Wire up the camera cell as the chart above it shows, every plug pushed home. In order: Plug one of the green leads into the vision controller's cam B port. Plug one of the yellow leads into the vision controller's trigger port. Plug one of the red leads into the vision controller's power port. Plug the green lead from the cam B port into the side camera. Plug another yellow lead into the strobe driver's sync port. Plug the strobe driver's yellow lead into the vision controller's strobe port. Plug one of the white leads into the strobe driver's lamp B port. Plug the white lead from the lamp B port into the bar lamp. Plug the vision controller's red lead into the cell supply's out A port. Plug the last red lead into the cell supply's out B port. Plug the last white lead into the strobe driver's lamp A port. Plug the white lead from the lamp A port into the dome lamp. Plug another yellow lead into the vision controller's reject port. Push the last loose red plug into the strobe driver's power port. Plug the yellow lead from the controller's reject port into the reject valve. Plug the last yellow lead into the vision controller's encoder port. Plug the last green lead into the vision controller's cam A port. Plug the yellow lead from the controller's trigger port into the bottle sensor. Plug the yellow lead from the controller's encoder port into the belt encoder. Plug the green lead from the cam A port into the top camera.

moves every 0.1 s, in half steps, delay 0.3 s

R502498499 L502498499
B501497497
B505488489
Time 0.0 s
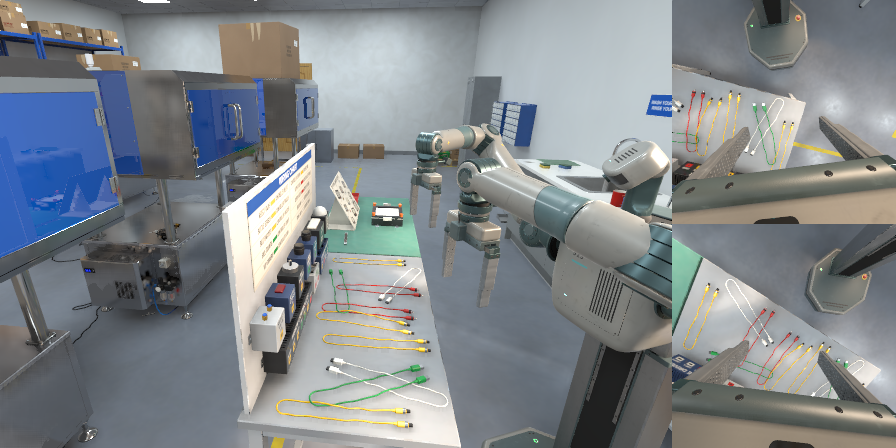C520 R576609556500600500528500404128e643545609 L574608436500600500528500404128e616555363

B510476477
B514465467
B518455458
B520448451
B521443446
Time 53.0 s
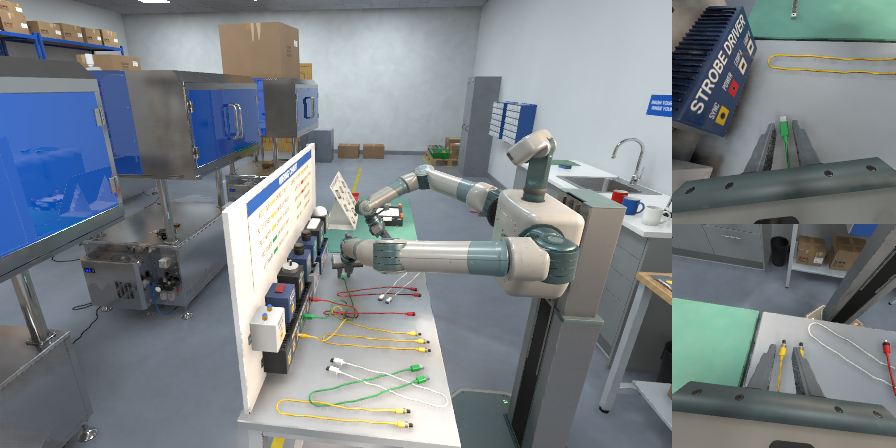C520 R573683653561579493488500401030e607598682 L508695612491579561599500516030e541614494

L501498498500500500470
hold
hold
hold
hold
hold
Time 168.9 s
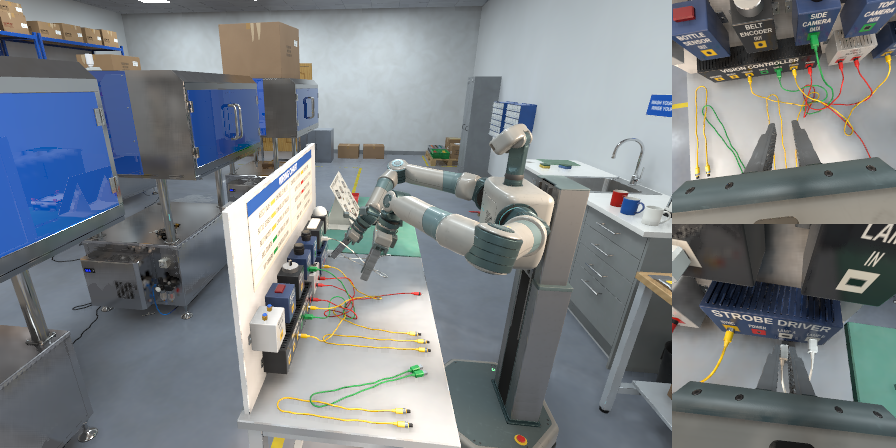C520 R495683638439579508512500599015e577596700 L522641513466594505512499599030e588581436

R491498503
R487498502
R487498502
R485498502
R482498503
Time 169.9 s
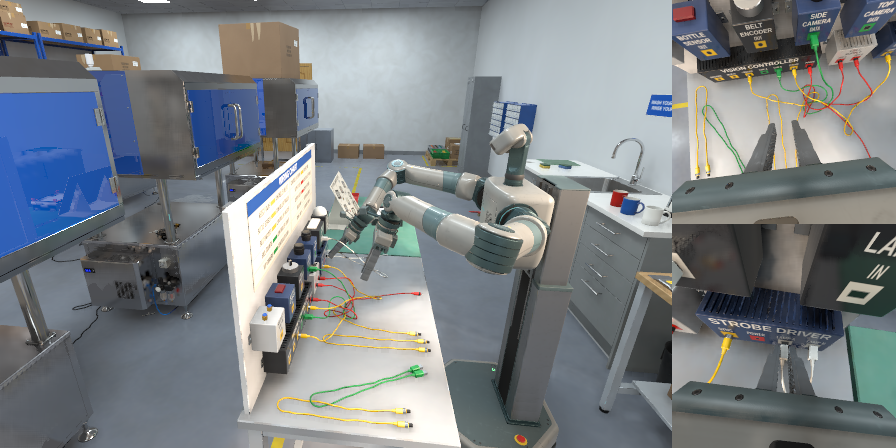C520 R492683639439579507512500599015e577596699 L522641513466594505512499599030e588581436

hold
R493498504
R498498501
R501498502
R504498501
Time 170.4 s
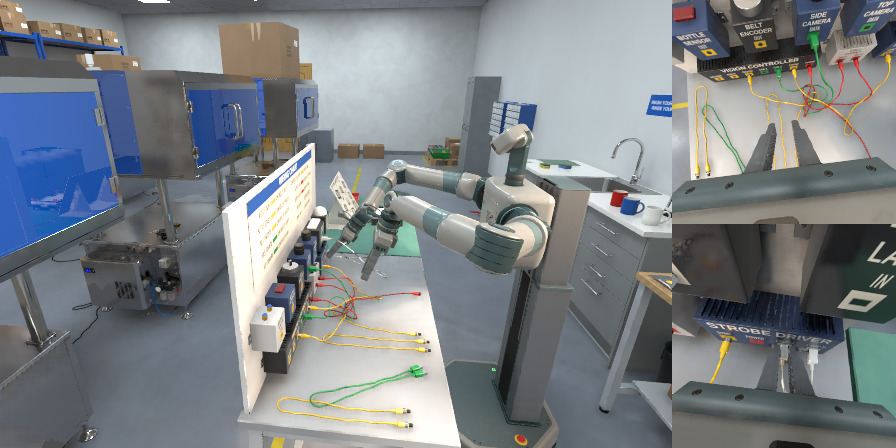C520 R490683639440580507512500599015e576596698 L522641513466594505512499599030e588581437

hold
R504498501
hold
hold
hold
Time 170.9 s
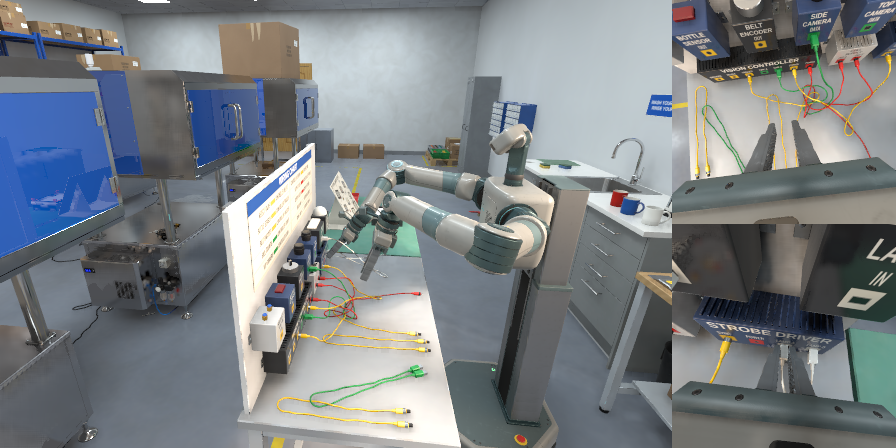C520 R490683639439579507512500599015e576597698 L522642513466594505512499599030e588581437

hold
R506498500
hold
hold
hold
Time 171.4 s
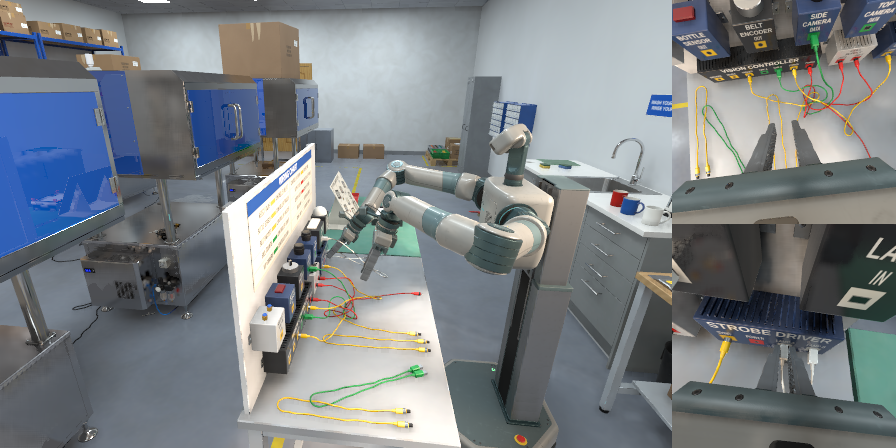C520 R490683639439579507512500599015e577597699 L522642513466594505512499599030e588581436

hold
hold
hold
hold
hold
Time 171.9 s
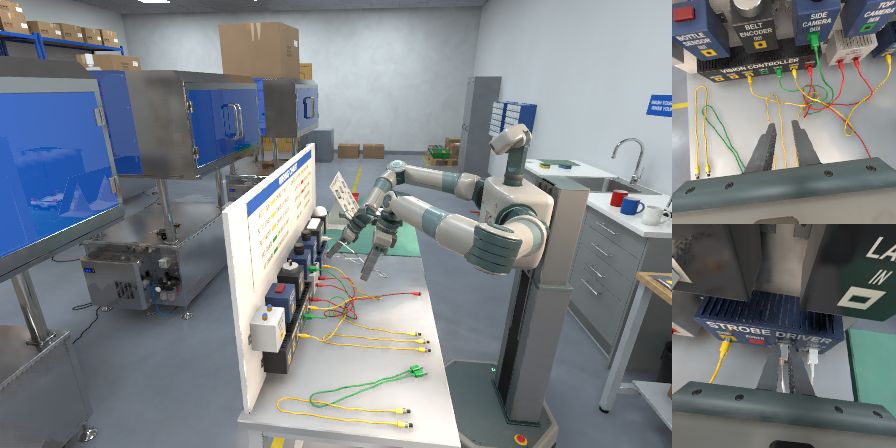C520 R490683639438578507512500599015e577597699 L522642513466594505512499599030e588581436

hold
hold
hold
hold
hold
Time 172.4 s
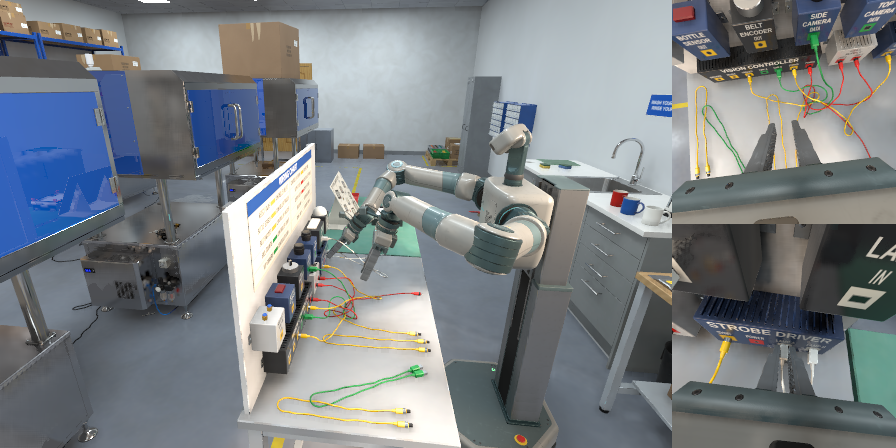C520 R490683639438578507512500599015e577597699 L522642513466594505512499599030e589581436

hold
hold
hold
hold
hold
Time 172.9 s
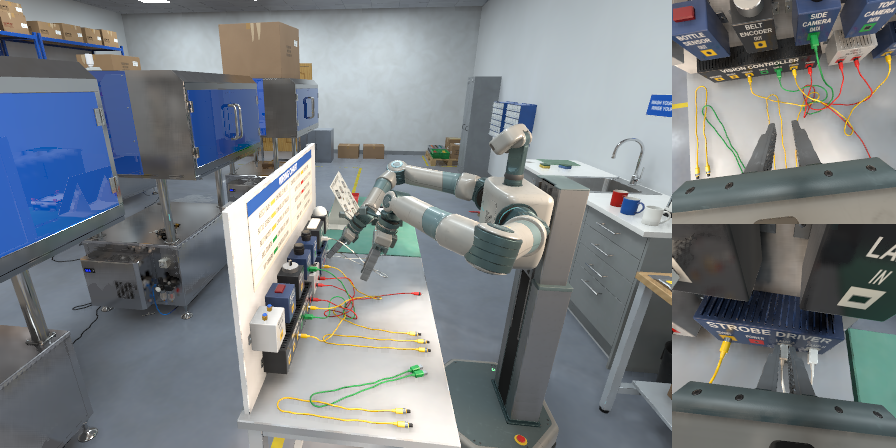C520 R490683639438578507512500599015e577597699 L522642513466594505512499599030e589581436

hold
hold
hold
hold
hold
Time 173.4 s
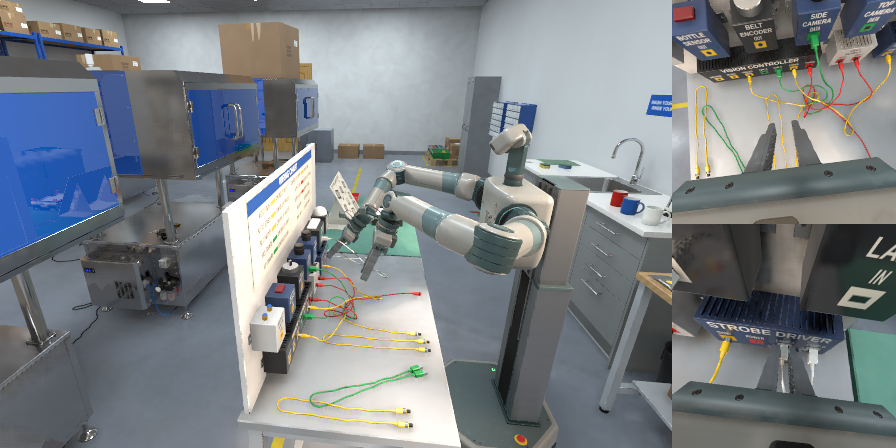C520 R490683639438578507512500599015e577597699 L522642513466594505512499599030e589581436

hold
hold
hold
hold
hold
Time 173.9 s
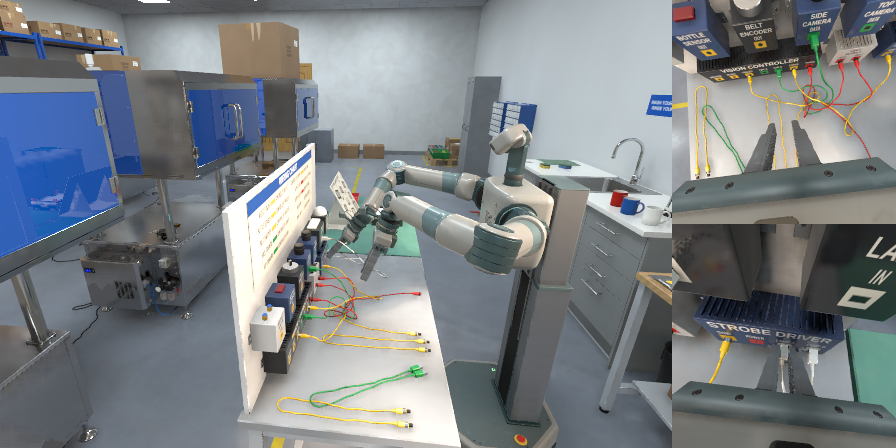C520 R490683639438578507512500599015e577597699 L522642513466594505512499599030e589581436

hold
hold
hold
hold
hold
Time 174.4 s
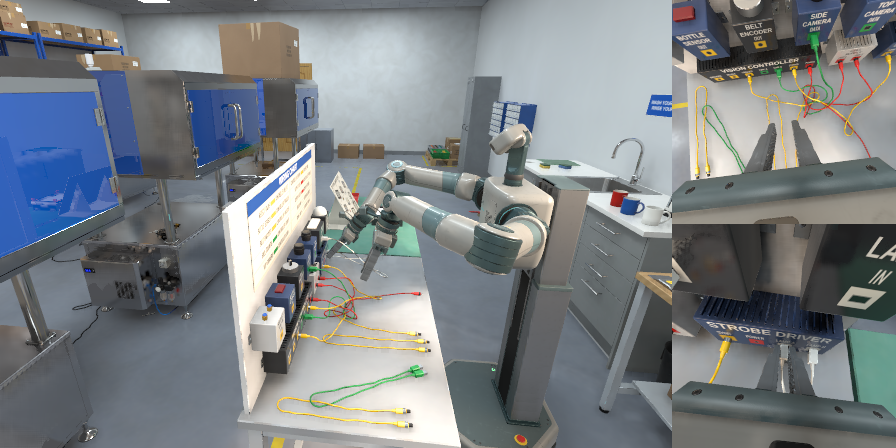C520 R490683639438578507512500599015e577597699 L522642513466594505512499599030e589581436

hold
hold
hold
hold
hold
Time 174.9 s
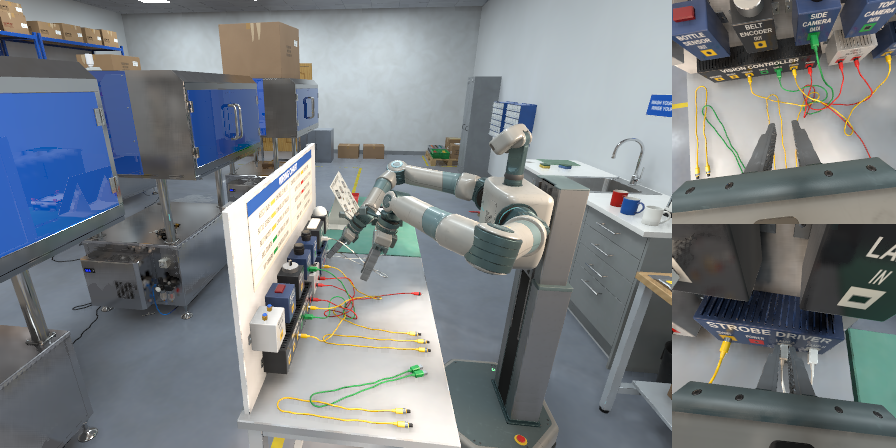C520 R490683639438578507512500599015e577597699 L522642513466594505512499599030e589581436

hold
hold
hold
hold
hold
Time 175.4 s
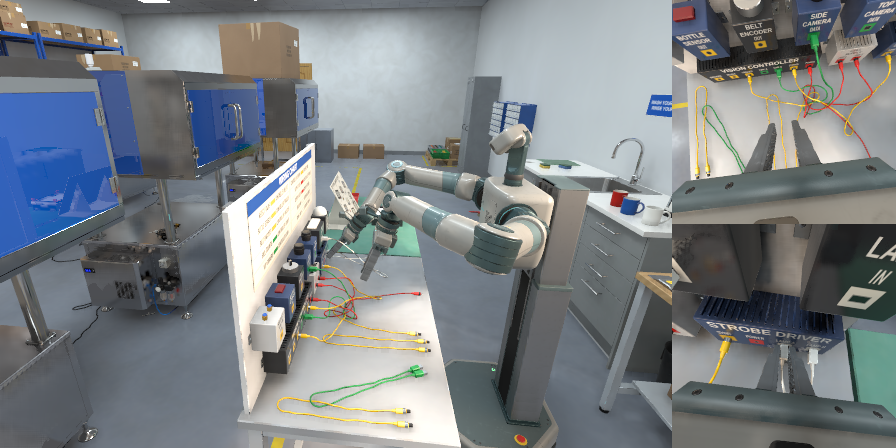C520 R490683639438578507512500599015e577597699 L522642513466594505512499599030e589581436

hold
hold
hold
hold
hold
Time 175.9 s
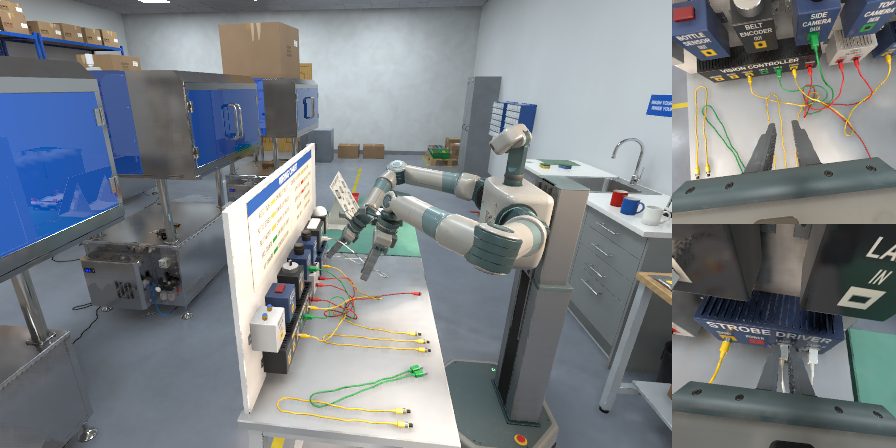C520 R490683639438578507512500599015e577597699 L522642513466594505512499599030e589581436

hold
hold
hold
hold
hold
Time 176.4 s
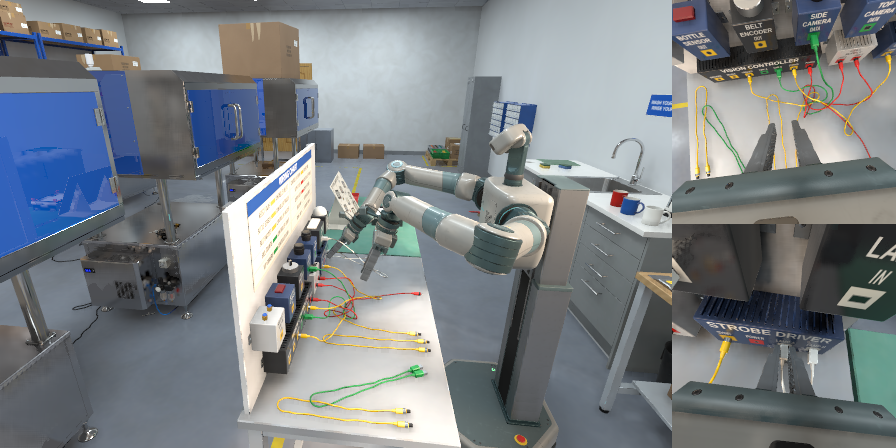C520 R490683639438578507512500599015e577597699 L522642513466594505512499599030e589581436

hold
hold
hold
hold
hold
